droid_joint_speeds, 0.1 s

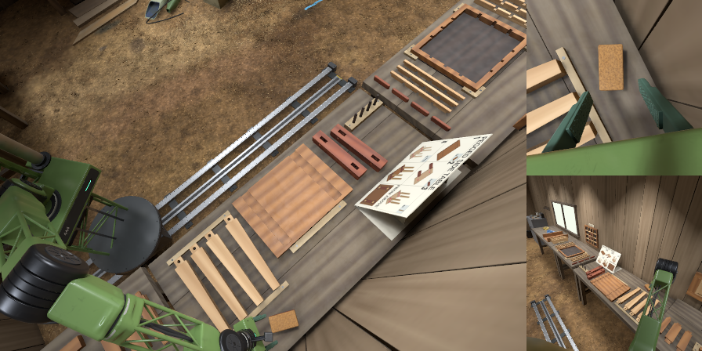R joints 16 57 78 36 31 -86, 1076 -212 89, 38 21 -90, 64 -76 10, 76. Torso joints 643. Base. Camera 1159 -49 1157, -20 33 -92, 96 23 -13

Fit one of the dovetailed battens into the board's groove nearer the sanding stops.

[0.01, -0.03, 0.03, -0.04, 0.00, -0.01, 0.27, 0.000, 0.000, 0.000, 0.00]
